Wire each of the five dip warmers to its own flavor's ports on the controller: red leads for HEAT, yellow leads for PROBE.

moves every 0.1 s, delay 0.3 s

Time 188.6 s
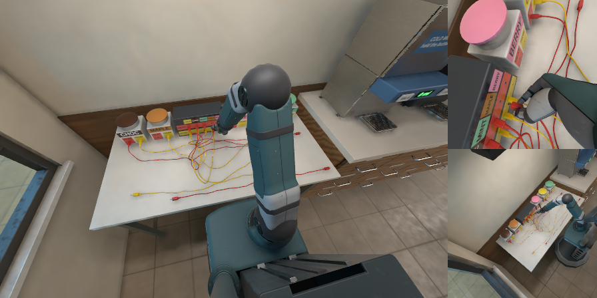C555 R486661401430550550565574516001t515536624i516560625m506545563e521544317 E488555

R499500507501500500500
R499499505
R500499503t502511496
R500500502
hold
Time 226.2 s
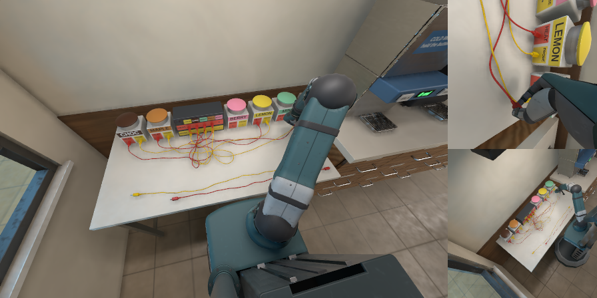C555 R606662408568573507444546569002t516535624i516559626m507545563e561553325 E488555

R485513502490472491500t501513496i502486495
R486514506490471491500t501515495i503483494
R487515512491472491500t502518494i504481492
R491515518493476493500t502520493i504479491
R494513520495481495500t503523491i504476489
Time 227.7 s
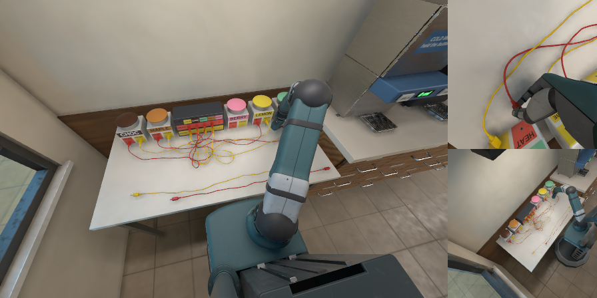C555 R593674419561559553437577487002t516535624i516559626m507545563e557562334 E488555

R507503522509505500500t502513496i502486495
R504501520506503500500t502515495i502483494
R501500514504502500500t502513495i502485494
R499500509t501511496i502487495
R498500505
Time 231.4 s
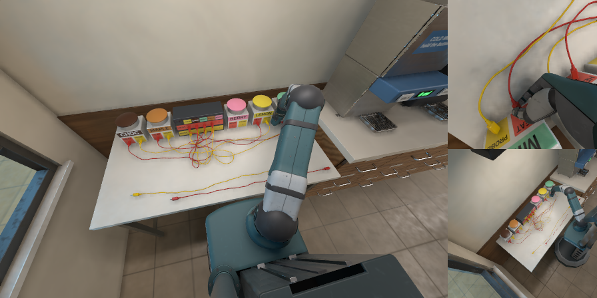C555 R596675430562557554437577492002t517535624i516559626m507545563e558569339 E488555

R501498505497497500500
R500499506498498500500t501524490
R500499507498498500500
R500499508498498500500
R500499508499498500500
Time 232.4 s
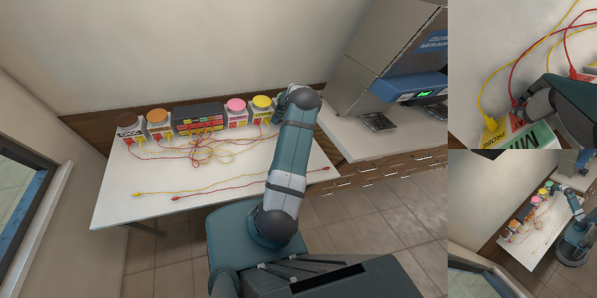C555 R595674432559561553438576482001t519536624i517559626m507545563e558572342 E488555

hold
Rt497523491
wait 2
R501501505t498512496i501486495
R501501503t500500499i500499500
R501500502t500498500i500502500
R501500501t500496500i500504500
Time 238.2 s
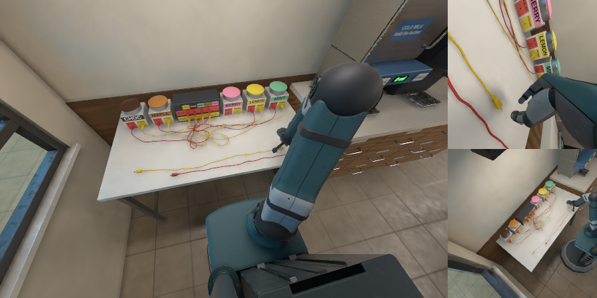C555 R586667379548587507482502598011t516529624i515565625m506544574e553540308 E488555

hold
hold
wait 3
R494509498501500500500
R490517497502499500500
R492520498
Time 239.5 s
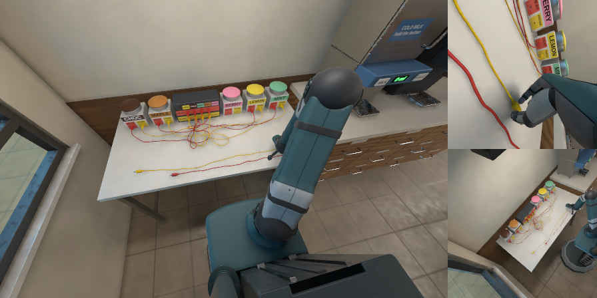C555 R584679378548587509481501598011t516529624i515565625m506544574e556547319 E488555

R499502500
Rt500504500
Ri501494500
Rt500503501i501494500
Rt500503500i501493499
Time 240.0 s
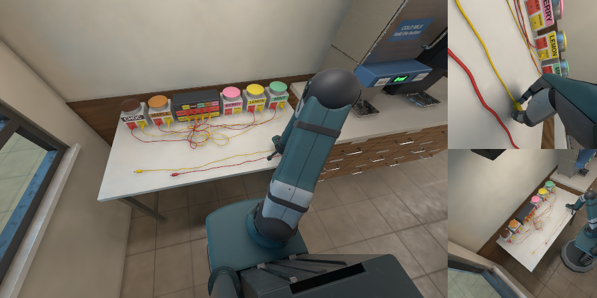C555 R583679379548587509481500598007t515531624i515563626m506544574e557548320 E488555

Rt500504500i501491499
Rt500505500i501491499
Rt500505498i501491497
Rt501515495i503482493m500500497
Rt503524490i505473488
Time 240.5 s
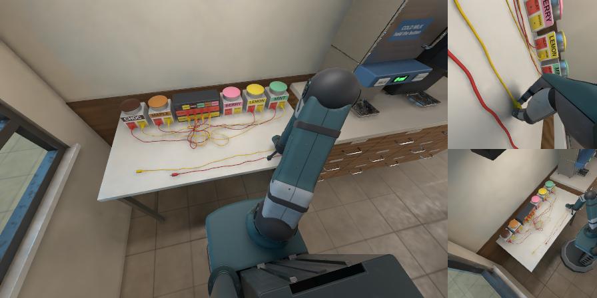C555 R583679379548587510481500598003t515534625i515560627m506544574e557548320 E488555

Rt503525489i505473487m500500497
Rt503525489i506472487m500500497
Rm500500497
Rt503524490m500500497
Rm500500497
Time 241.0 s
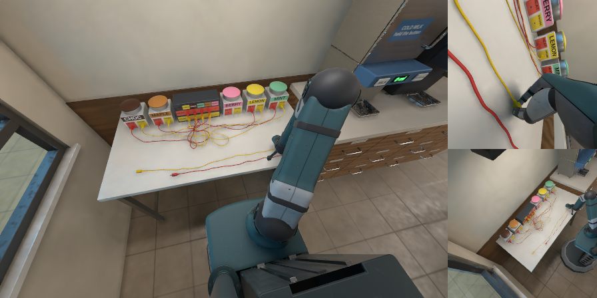C555 R583679379548587510481500598000t515536624i516559626m506544571e557548320 E488555

hold
Rm500500497
R501501499
R500490499m500500497
R499477501498498499500
R492466508495491496500t502518493i504478491m500501498
R483464517493485493500t501511497i502485495m500501498
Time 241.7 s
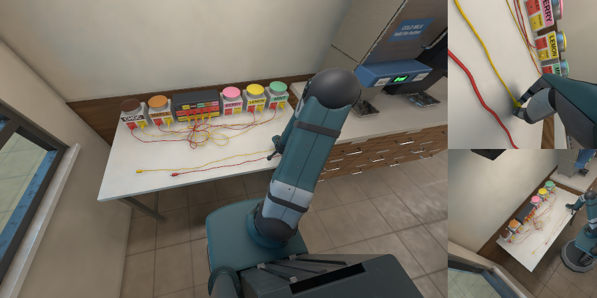C555 R583679378548587509481500598000t515536624i516559626m507544565e556548320 E488555

R474471525491480491500t502512496i503484494
R468482530490476490500t501511497i502485495
R464490532491475490500t502514496i503485495
R461495532491474490500t502517494i503482493
R459497530491474489500t502520493i503480492
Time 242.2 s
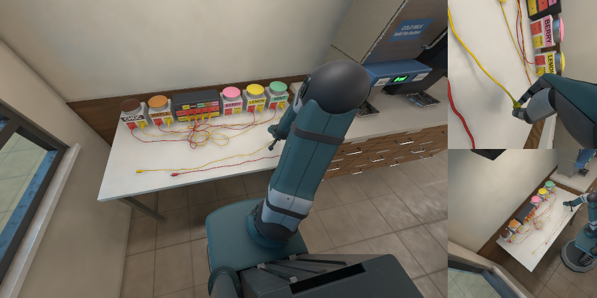C555 R576663387555583512458514590002t515535624i516558626m507545562e549540310 E488555

R458498529492474490500t503522491i504478490
R457500529493474490500t503524490i505475489
R456501529493473489500t503527489i505473488
R456503528493473490500t503526489
R457506529494474490500
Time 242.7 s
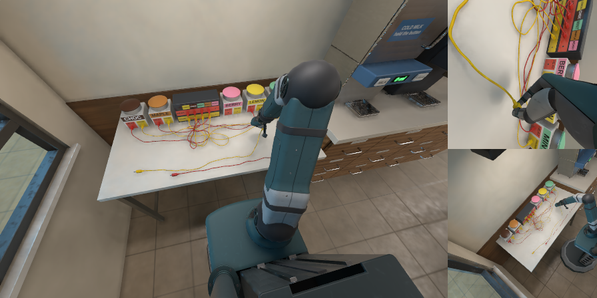C555 R556660403561574528427539557001t515535624i516558626m507545562e541542316 E488555

R458510529494474490500
R459515529494474490500
R464520531495476491500
R470523533496479492500
R480521531497485495500
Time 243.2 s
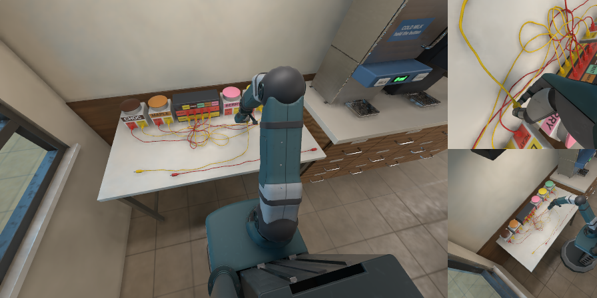C555 R534663420556567548420559511001t515536624i517558626m507545562e533550327 E488555

R488516527498492497500
R494509517500496499500
R497504507
R499501502t504523491i504476489
R500500501500500500500t503515495i502483494
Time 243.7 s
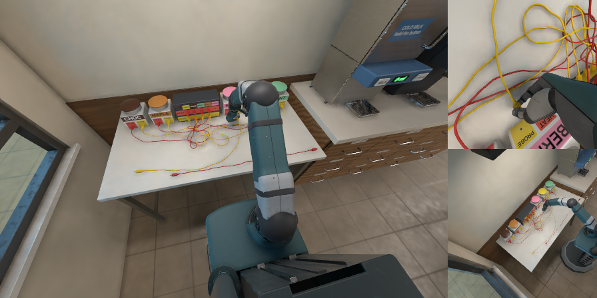C555 R522674436548565559427567485001t515536624i517558626m507545562e527567340 E488555

Rt502512496i502487495
hold
Ri502486495
hold
hold
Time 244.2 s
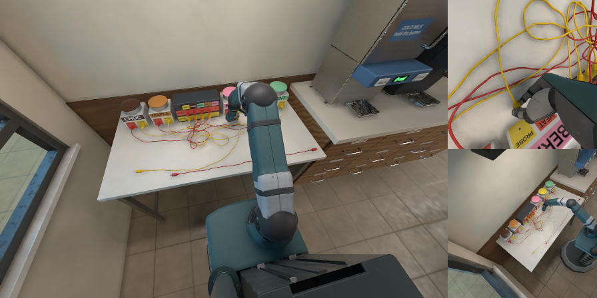C555 R522674437548565559427567485002t516535624i516559626m507545562e526569342 E488555

R505500507500498499500
R509501515499497498500
R509502518499497498500
R505501516
R502499512
R500500508
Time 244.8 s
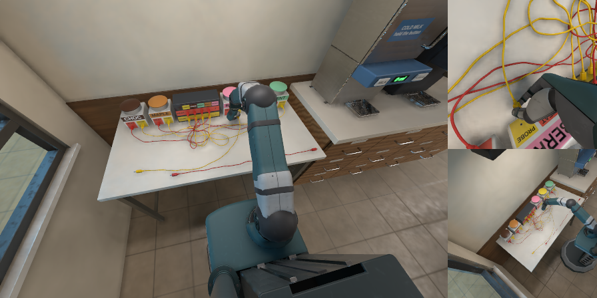C555 R524674441547564560429568482002t516535624i516559626m507545562e527571343 E488555

R499500506
R499500503
hold
hold
R500500504500499499500
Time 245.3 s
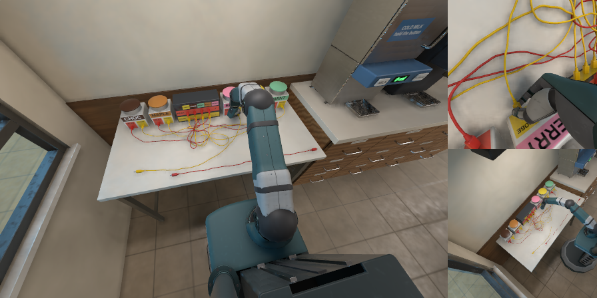C555 R524675446547564560430569482002t517535624i516559626m507545562e527576346 E488555

R500500507500498499500
R500499508500498499500t500513496i503484495
R500499507499498499500t499516494i503482493
R500499507499498499500t500518493i504479492
R500499508499498499500t500521492i504477490
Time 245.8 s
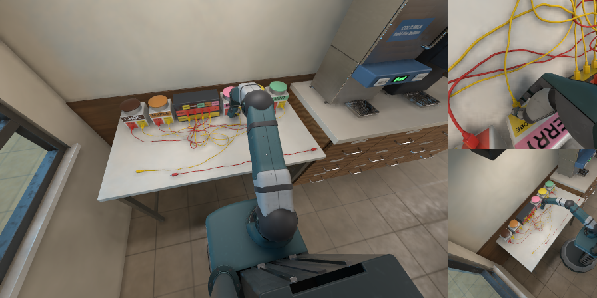C555 R524674448547564561431569480002t517535624i516559626m507545562e527578347 E488555

R500498508499498499500t500523491i504475489
R500499508499498499500t499525490i503472487
R500500508
R500499506
R500501505t499524490
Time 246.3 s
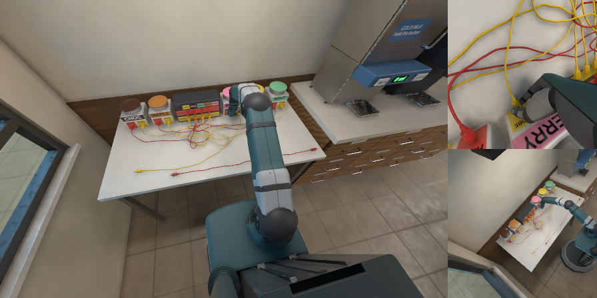C555 R524674450546565561433570476001t519536624i516559626m507545562e527581349 E488555

R500501505
hold
hold
R501501503t498519493i504478491
R502501501t499506498i501492498
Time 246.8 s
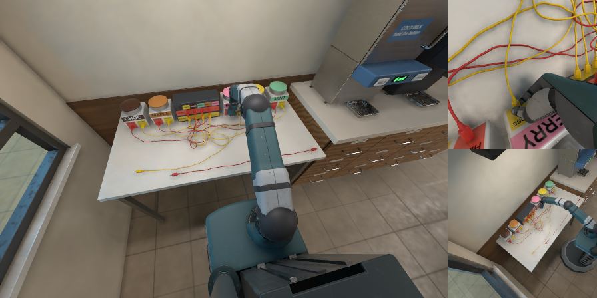C555 R524674451545565560433570475001t519536624i516558626m507545562e527583350 E488555

R502501500t500499500i500501500
Rt500497500i499503500
R501501500t500495500i499504499
Rt498492500i499507499m500499505
Rt498494500i500505499m500499504
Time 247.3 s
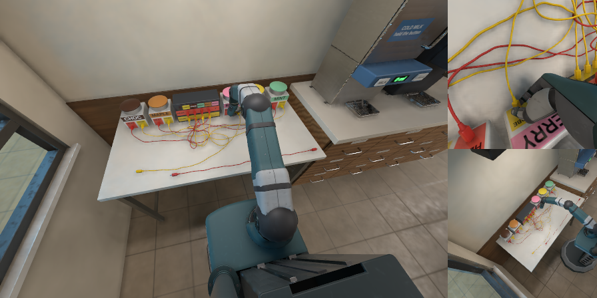C555 R524674451545565561433570475003t518535624i515560627m507545562e527582349 E488555

Rt498497500i500502500m500500506
R499498498t498500500m500500503
R492489489500501501500m500498505
R483479479501504503500m500498504
R472474468502510506500m499500505
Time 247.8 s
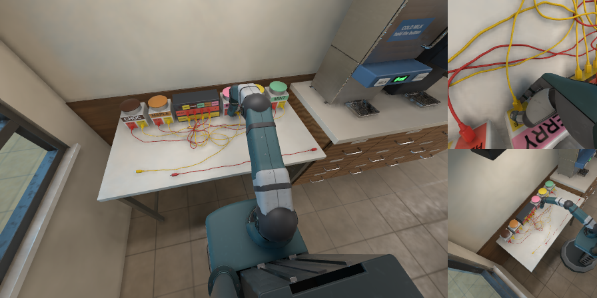C555 R524674450545565561433570475013t516528624i515567626m507545567e527582349 E488555

R462475460502517510500m500500502
R457477457502522513500m500500502
R454480456502524515500m500500501
R451485457501525517500
R449489458500525518500
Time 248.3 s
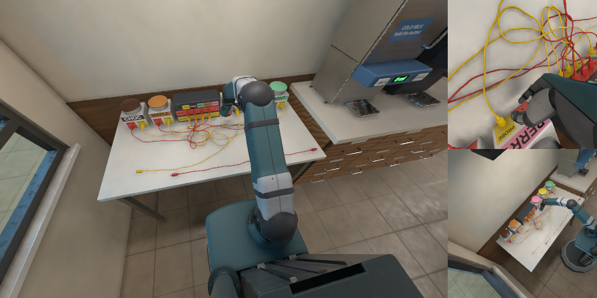C555 R511664435548569554422562491011t515528624i515566626m506543573e523566339 E488555

R448492458499524519500m500501501
R448494458499523519500
R447495458498522520500
R446497459497522521500
R447498459495521521500
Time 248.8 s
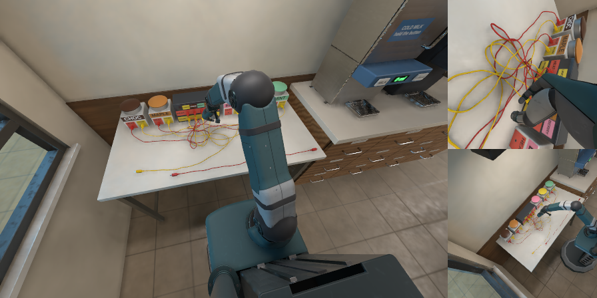C555 R485657412544583534411534530011t515528624i515566626m506543574e516551324 E488555

R447499459494520522500
R447499459493520522500
R448500459492519523500
R448501459490519523500
R448502458489518523500
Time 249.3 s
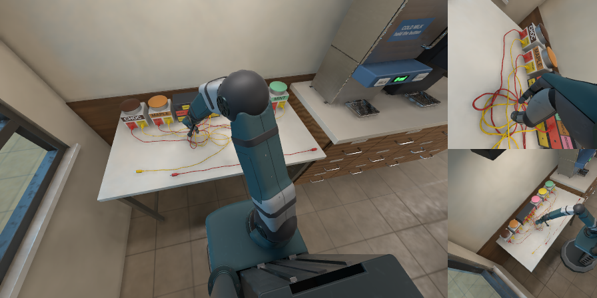C555 R457656390518597515422505563011t515528624i515566626m506544574e510545313 E488555

R448503458487517523500
R449504458486517523500
R450506458485516523500
R451508458484515522500
R452514459482515522500
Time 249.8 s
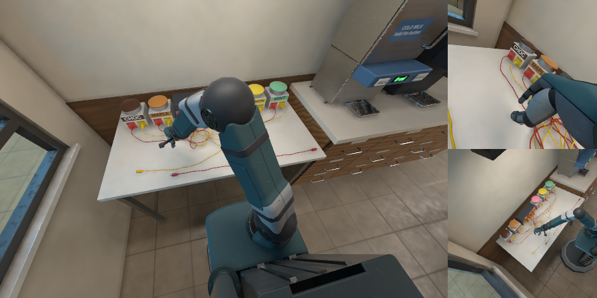C555 R428657368478597495449493586011t515528624i515566626m506544574e502545306 E488555

R457520463482514521500
R471528474486511516500
R486532486491508510500
R496522495495504505500
R499508499
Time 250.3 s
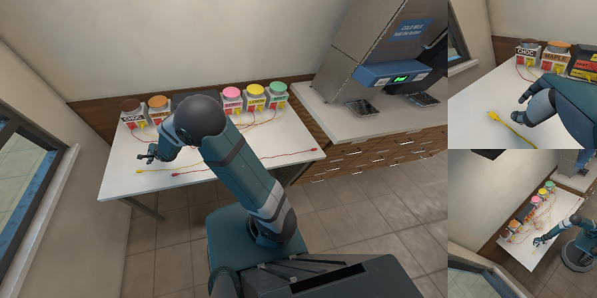C555 R403664347440577479474506597011t515528624i515566626m506544574e489551303 E488555

hold
R500500500
hold
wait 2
R490503497500499500500
R479506494500497500500
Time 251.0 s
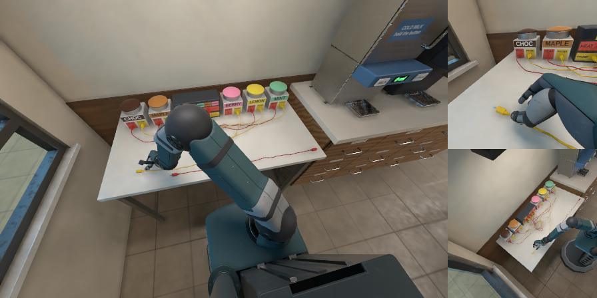C555 R400671345434572478479510597011t515528624i515566626m506544574e483558304 E488555

R473511493500496500500
R473513493500496501500
R483515495
R493515498500499500500
R499510500
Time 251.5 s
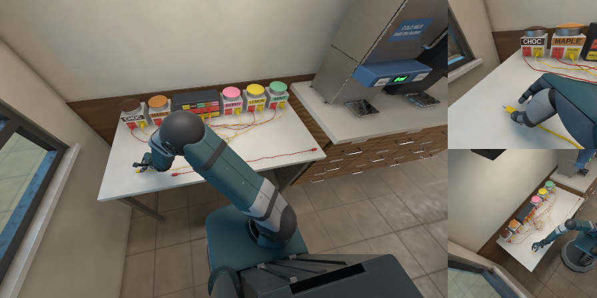C555 R392675342435572475475510596011t515528624i515566626m506544574e479561304 E488555

hold
hold
Rt500505500i500494500
R501502499
Ri500494500
Rt500504500i501494500
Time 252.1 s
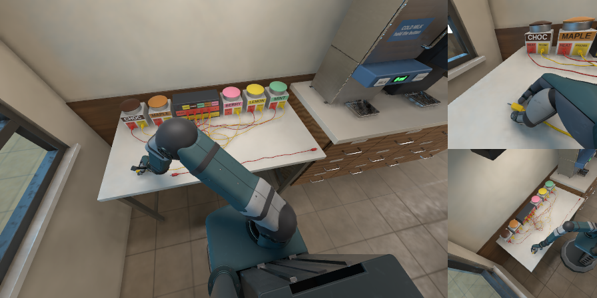C555 R388679342435571475473510596011t515528624i516565626m506544574e474567305 E488555

Rt500503499i501495498
Rt501513496i502486495m500500497
Rt502522491i503478490
R500501500t502525490i504476489m500500497
Rt502521492i500478490m500500497
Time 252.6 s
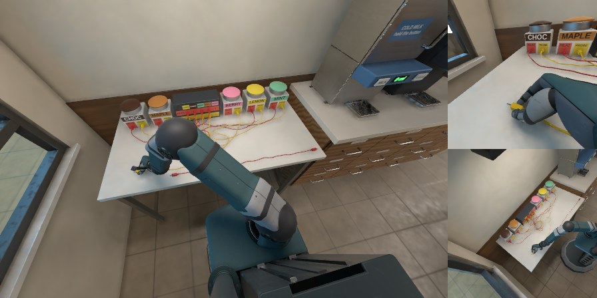C555 R388679341435571475474510596004t515532625i516559626m506544575e474567305 E488555

Rt505512497i493486494m500500497
Rt508513496i498484493m500500497
Rt508516495i500481492m500500497
Rt506516494i502484493m500500497
Rt504519493i502482492m500500497
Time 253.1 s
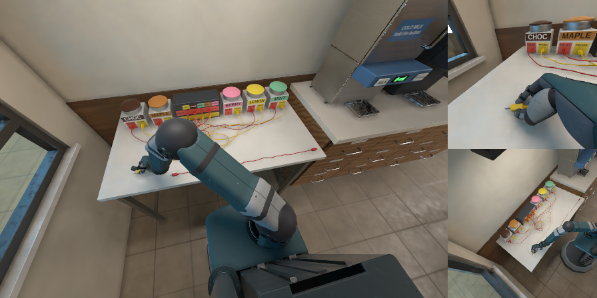C555 R388679341435571474474510596000t512536623i520557626m506544570e474567305 E488555

R501493500t503512497i500489496m500500497
R501481501499501500500t503512496m500500497
R507470506498504501500t502511497i502490497
R518465514495508501500i502489496m500501498
R528470523493512501500
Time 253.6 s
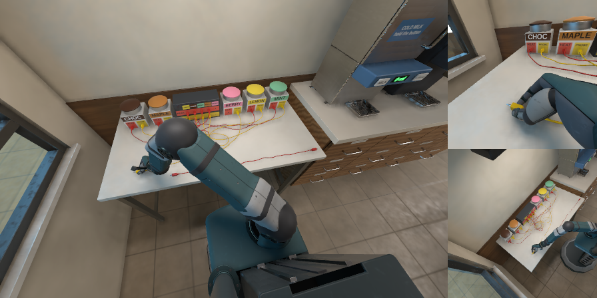C555 R389679341435572474474510596002t516534624i516557625m507544565e475566304 E488555

R535479529492514501500t501512496i502487495
R540487532491516502500t501515495i502485494
R542492533491517502500t502517494i503483493
R543495533492517502500t502520493i504480492
R544497534492518503500t502522491i504478490
